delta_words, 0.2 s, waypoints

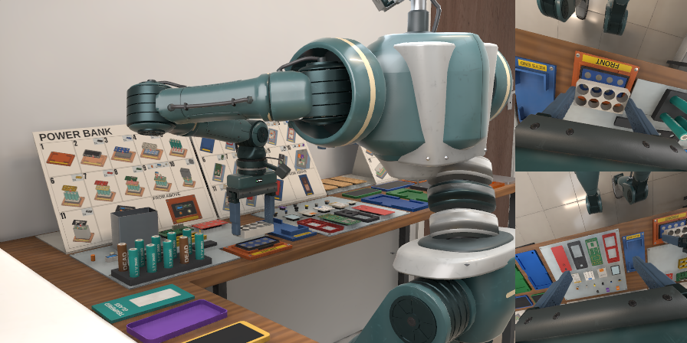R 197 186 1446, 0 100 0, -76 0 -65, 110. L -18 352 1291, 0 100 0, -76 0 -65, 86. Base. Camera 402, 0 17 98, 100 2 0

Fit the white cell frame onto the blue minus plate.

R right 0 L right 3 down 2 near 4 tipaway 1 tipleft 3 close 7 B500500500
